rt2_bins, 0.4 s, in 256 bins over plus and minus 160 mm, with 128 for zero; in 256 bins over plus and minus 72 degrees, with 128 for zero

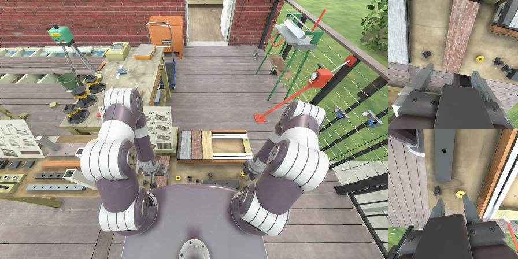R 264 -304 89, 1 1 -100, 96 29 1, 46. L 250 199 120, 1 0 -100, 2 -100 0, 94. Base. Head 0 55. Camera 14 -1 903, 57 0 -82, 0 -100 0

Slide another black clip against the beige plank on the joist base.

0 98 112 113 128 127 132 131 128 127 128 128 128 128 1 128 128 128 128 128
